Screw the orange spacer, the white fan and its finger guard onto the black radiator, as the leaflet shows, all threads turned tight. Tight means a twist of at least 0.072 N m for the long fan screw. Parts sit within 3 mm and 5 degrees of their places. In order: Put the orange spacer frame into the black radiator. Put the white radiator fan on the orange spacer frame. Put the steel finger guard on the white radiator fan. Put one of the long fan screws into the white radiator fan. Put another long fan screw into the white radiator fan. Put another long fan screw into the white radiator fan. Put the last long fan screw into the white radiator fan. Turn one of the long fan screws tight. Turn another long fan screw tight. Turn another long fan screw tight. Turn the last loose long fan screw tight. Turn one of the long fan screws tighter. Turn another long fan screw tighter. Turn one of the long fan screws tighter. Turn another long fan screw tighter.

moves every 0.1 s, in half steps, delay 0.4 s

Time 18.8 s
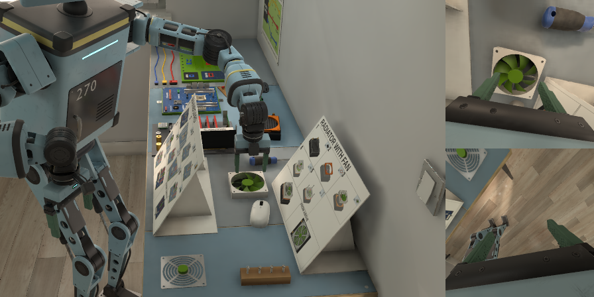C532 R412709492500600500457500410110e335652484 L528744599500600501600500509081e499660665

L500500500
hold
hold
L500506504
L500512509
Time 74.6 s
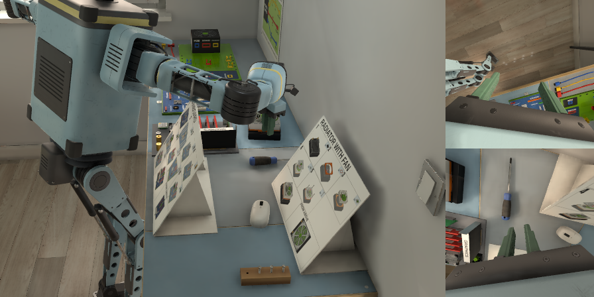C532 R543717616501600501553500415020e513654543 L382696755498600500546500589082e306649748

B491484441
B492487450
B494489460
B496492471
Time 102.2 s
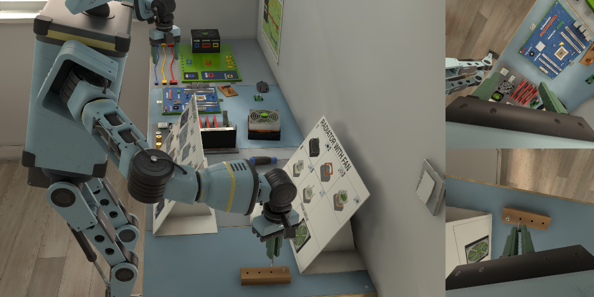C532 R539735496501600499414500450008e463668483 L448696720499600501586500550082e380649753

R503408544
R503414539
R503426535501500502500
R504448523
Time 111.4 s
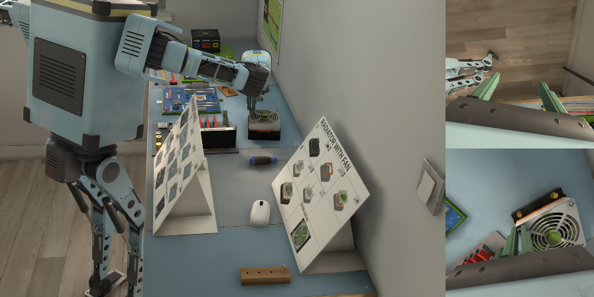C532 R535740710501600501595499469008e528675633 L346696758498600500520500598082e276649730

R501500498500610500500
R501500498500608500500
R501500498499608502500
R501500498499608502500
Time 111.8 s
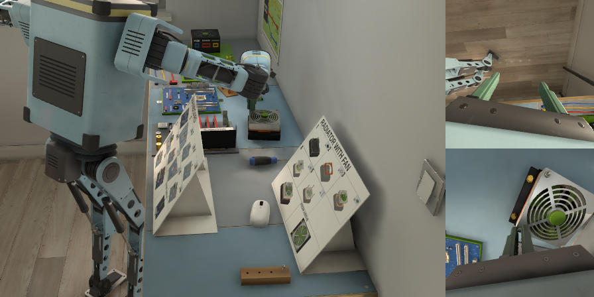C532 R535740710501600501549500413008e527677632 L346696758498600500520500598082e276649730

R501500498498608499500
R501500498498608499500
R501500498500608500500
R503500499500610500500
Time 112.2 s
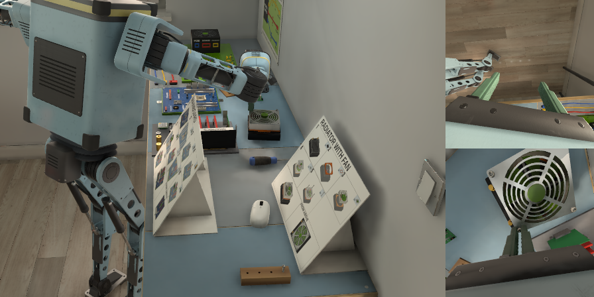C532 R535740710501600501469501405008e526680632 L346696758498600500520500598082e276649730

R503502499499610502500e489522502
R503502499499608502500
R501502498498608499500
R501502496498608499500
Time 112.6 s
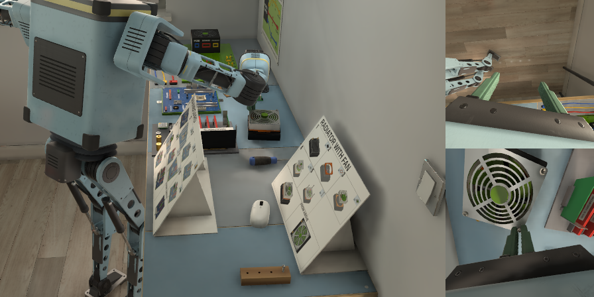C532 R535740710501600501410501457008e525682632 L346696758498600500520500598082e276649730

R501502496498608499500
R501502496498608499500
R501502496498608499500
R501502498500610500500
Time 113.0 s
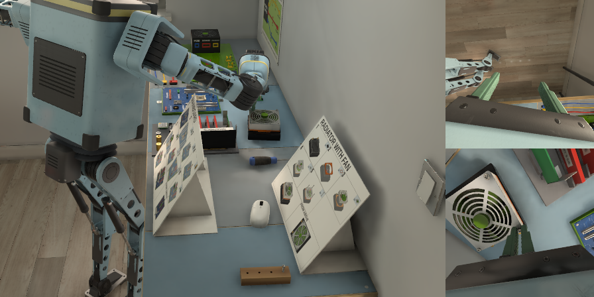C532 R535740710501600501407500538008e523686632 L346696758498600500520500598082e276649730

R501502498500610500500e482526504
R501502496499608502500
R501502496497608501500
R501502496498608499500
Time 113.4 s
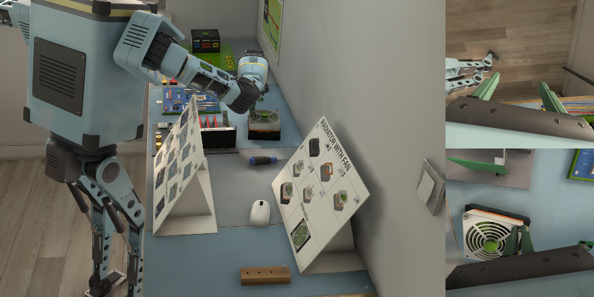C532 R535740710501600501464499593008e520690633 L346696758498600500520500598082e276649730

R501502498498608499500
R501502498500608500500
R501502498500602500500e475526512
R501502498500564500500
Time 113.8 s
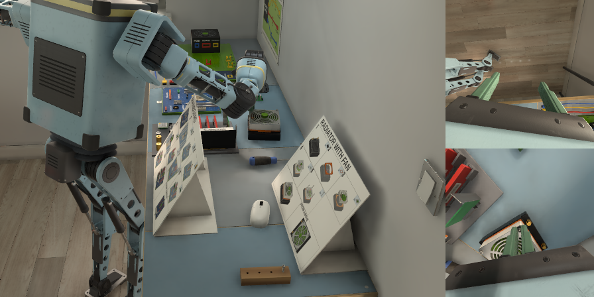C532 R535740710501600502545498590008e517695634 L346696758498600500520500598082e276649730

hold
hold
hold
R500500500500500500500
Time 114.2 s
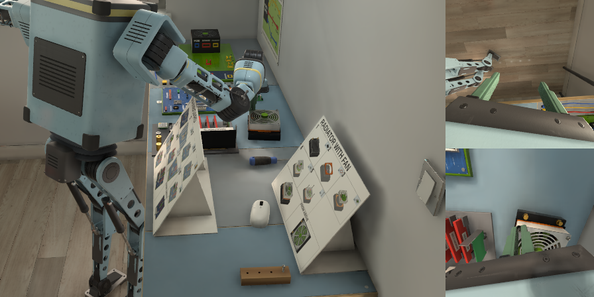C532 R535740710502600502592498539008e512700636 L346696758498600500520500598082e276649730

hold
hold
hold
R500500500500500500500
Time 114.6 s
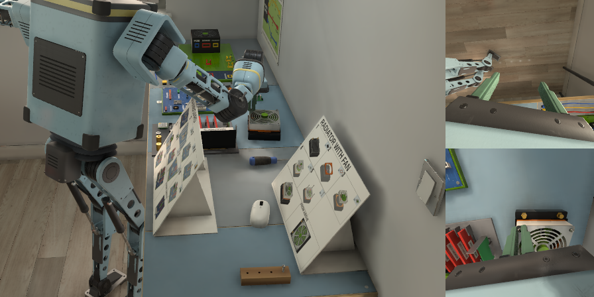C532 R535740710502600502598498520008e511701636 L346696758498600500520500598082e276649730

hold
hold
hold
R500500500500500500512
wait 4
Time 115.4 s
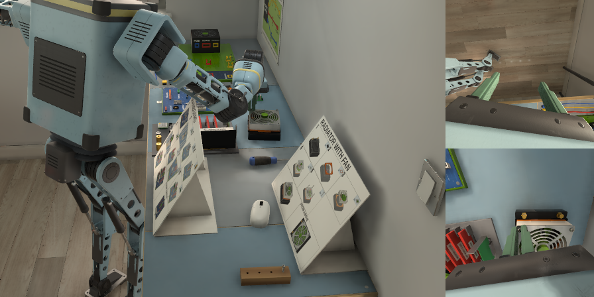C532 R535740710502600502598498520008e511701636 L346696758498600500520500598082e276649730

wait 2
R500500500498498499500e517484495
Re532468488
Re534462487
R500498500e532462488
Re531462490
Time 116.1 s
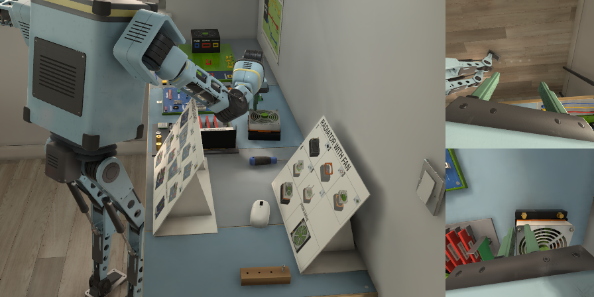C532 R535740710502600502598498520020e511701636 L346696758498600500520500598082e276649730

Re529462491
Re525460494
Re523458495
Re522458497
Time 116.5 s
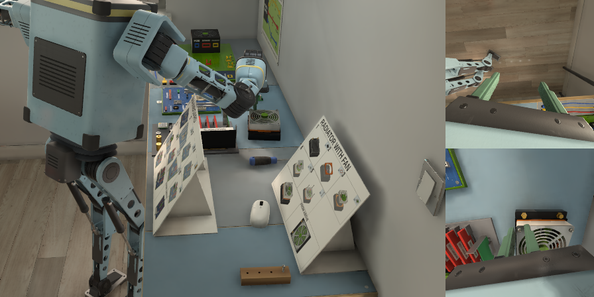C532 R535740710502600501598498521020e518693633 L346696758498600500520500598082e276649730

R500500500501500503500e522460499
Re519460500
R499498502e516458503
Re515458505
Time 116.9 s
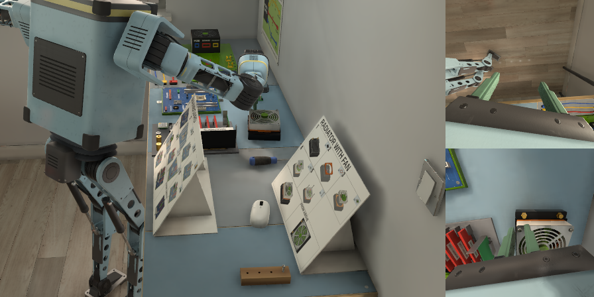C532 R535740710502600501598498521020e524685632 L346696758498600500520500598082e276649730

Re514460507
Re513460507
Re510458508
Re507460511
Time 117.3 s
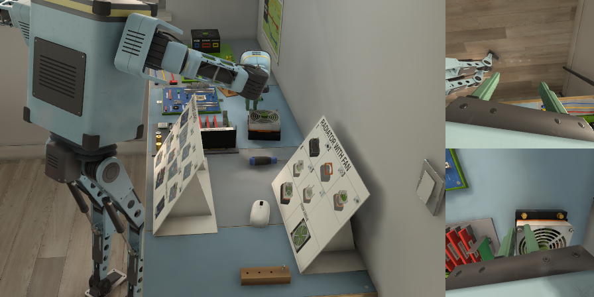C532 R535740710501600501598498521020e528676632 L346696758498600500520500598082e276649730

R499500502e506460513
Re505468510
hold
hold
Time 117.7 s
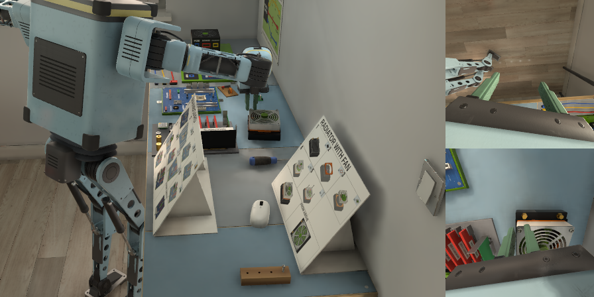C532 R535740710501600501598498521020e530667634 L346696758498600500520500598082e276649730

hold
hold
R503488499
R504474495500496500500
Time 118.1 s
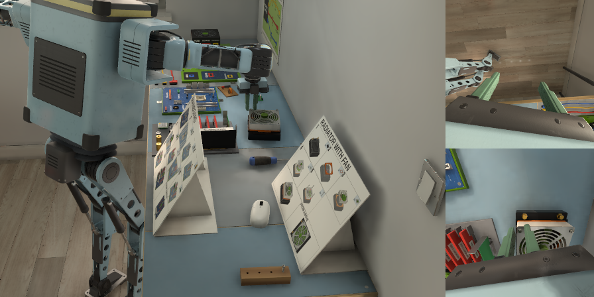C532 R535740710501600501598498521020e531661636 L346696758498600500520500598082e276649730

R505456479500474500500
R508442458500448500500
R513438439500422500500
R515444427500406500500
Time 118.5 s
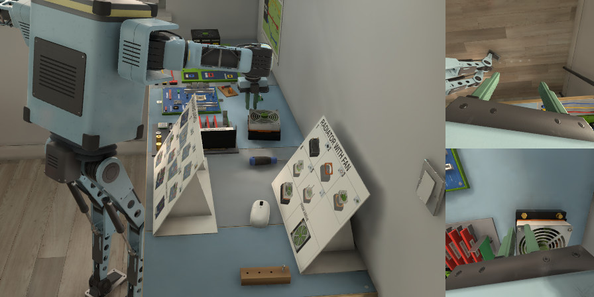C532 R535738710501600501598499522020e532660636 L346696758498600500520500598082e276649730

R515448421500398500500e506468417
R516450419500396500500e501468418
R516450419500396500500
R516452419498398499500
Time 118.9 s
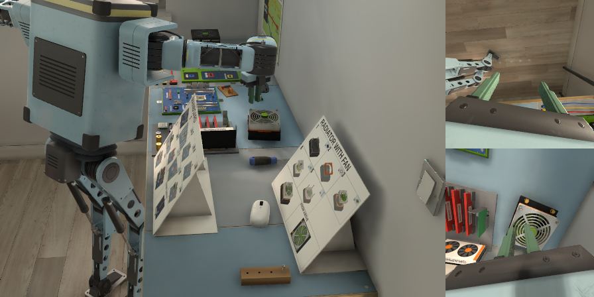C532 R537726699501600501578498562020e534654626 L346696758498600500520500598082e276649730

R516450423498400499500
R516454423498400499500
R516452423500400500500
R516452425500402500500
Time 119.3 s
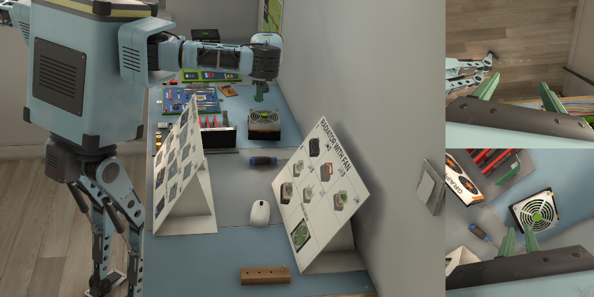C532 R541715681501600501512499599020e535648607 L346696758498600500520500598082e276649730

R514456429500408500500
R513460433498414499500
R510470448498434499500
R507480468500458500500
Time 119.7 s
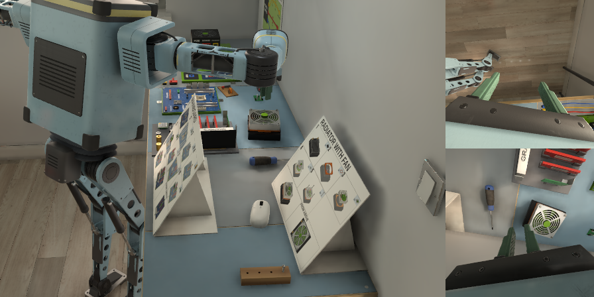C532 R544705664501600501441500580020e531646590 L346696758498600500520500598082e276649730

R505490487500478500500
hold
R500500500
hold
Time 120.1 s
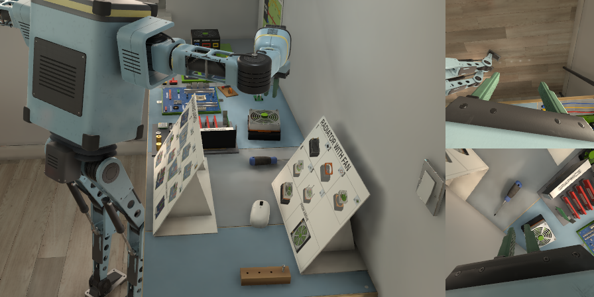C532 R547697652501600501407501536020e525645577 L346696758498600500520500598082e276649730

hold
B499499496
B498496487
B496492475
B494489465
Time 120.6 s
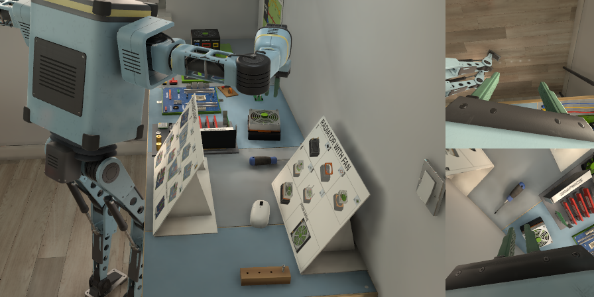C532 R547696651501600500405501531020e524645576 L346696758498600500520500598082e276649730

B493486455
B491484447
B490482439
B489480432
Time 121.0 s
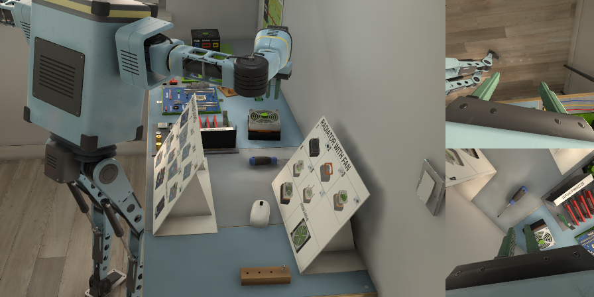C532 R548696643502600500406501534020e522645569 L351697758499600500524500597082e280649733

R500500498 B487478427
B486477424
B487477423
B487478422
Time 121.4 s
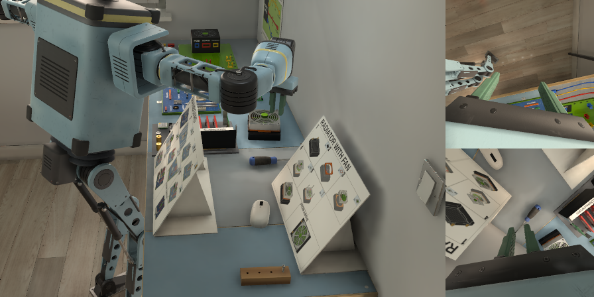C532 R548696612501600500413501549020e512645543 L372696757498600500539500592082e298649743

B487478424
B487478427
B488479431
B489481437
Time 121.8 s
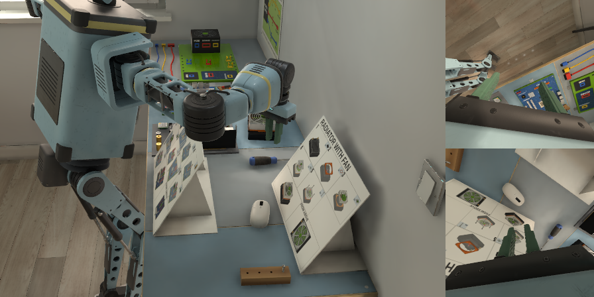C532 R540696567501600500426501567020e489645509 L402696748498600501559500581082e327649752

B491484444
B492486453
B494489462
B496492473
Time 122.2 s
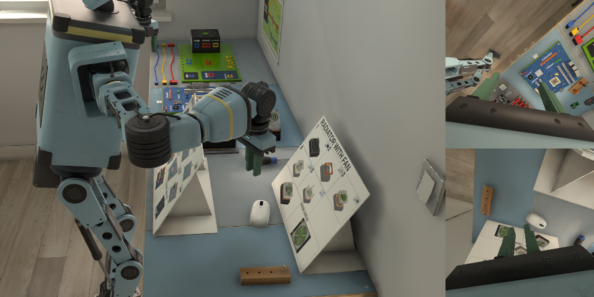C532 R523696527501600500443501582020e459645481 L428696734499600501576500565082e356649755

B497495483
hold
hold
hold
